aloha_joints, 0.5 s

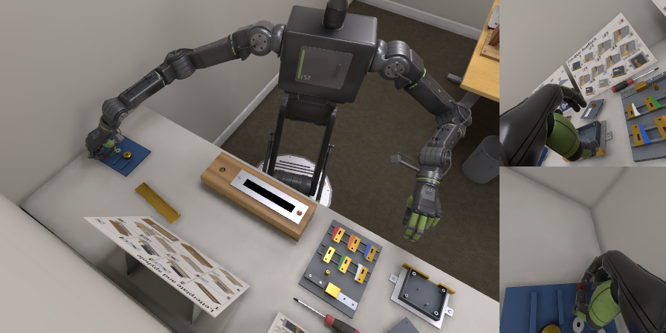R joints 18 65 -9 58 45 -55 32, 432 -722 31, -1 0 -100, 63 -78 -1, 4, tips 18 33 106, 18 60 108, 7 44 67, -10 41 60, -21 40 54. L joints 2 59 -4 120 29 -44 33, 514 338 156, 50 -3 -87, -86 8 -50, 60, tips 15 -9 124, 23 -85 126, 6 -85 125, -10 -40 66, -22 -39 59. Torso joints 467. Base. Camera 984 -46 1007, -55 -11 -83, -24 97 3
[0.040, 1.023, -0.067, 2.101, 0.514, -0.766, 0.583, 0.63, 0.015, -0.009, 0.124, 0.023, -0.085, 0.126, 0.006, -0.085, 0.125, -0.010, -0.040, 0.066, -0.022, -0.039, 0.059, 0.320, 1.142, -0.152, 1.010, 0.791, -0.953, 0.558, 0.04, 0.018, 0.033, 0.106, 0.018, 0.060, 0.108, 0.007, 0.044, 0.067, -0.010, 0.041, 0.060, -0.021, 0.040, 0.054, 0.467, 0.000, 0.000, 0.000]

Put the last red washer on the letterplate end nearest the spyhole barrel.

[0.038, 1.024, -0.065, 2.103, 0.514, -0.766, 0.584, 0.63, 0.015, -0.010, 0.124, 0.023, -0.085, 0.126, 0.006, -0.085, 0.125, -0.010, -0.040, 0.065, -0.021, -0.039, 0.059, 0.116, 1.238, -0.075, 1.279, 0.836, -1.007, 0.699, 0.01, 0.018, 0.036, 0.105, 0.018, 0.057, 0.106, 0.007, 0.044, 0.067, -0.010, 0.041, 0.060, -0.021, 0.041, 0.054, 0.467, 0.000, 0.000, 0.000]
